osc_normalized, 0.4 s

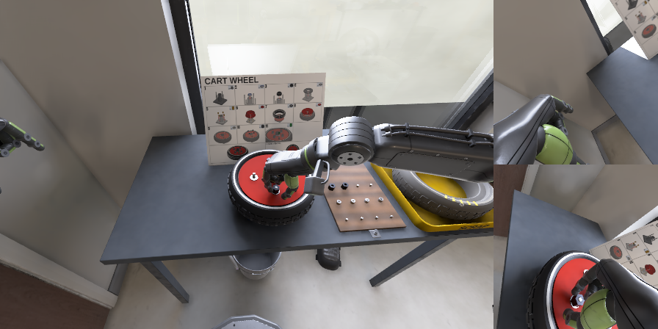R 404 -103 119, 0 0 -100, 61 79 0, 12, tips 15 28 124, 15 66 126, 7 44 74, -10 40 66, -22 39 59. L 400 412 251, 0 0 -100, -100 0 0, 72, tips 16 12 123, 15 -105 124, 6 -44 74, -10 -40 66, -21 -39 59. Base. Head -4 45. Camera 101 -3 523, 71 -5 -71, -7 -100 0

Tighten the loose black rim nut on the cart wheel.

[0.081, 0.010, -0.007, 0.000, 0.000, 0.000, 0.77, 0.000, 0.000, 0.000, 0.000, 0.000, 0.000, 0.000, 0.000, 0.000, 0.000, 0.000, 0.000, 0.000, 0.000, 0.000, 0.004, -0.005, 0.001, 0.000, 0.000, 0.000, -0.49, 0.000, 0.000, 0.000, 0.000, 0.000, 0.000, 0.000, 0.000, 0.000, 0.000, 0.000, 0.000, 0.000, 0.000, 0.000, -0.001, 0.001, 0.002, 0.000, 0.000]
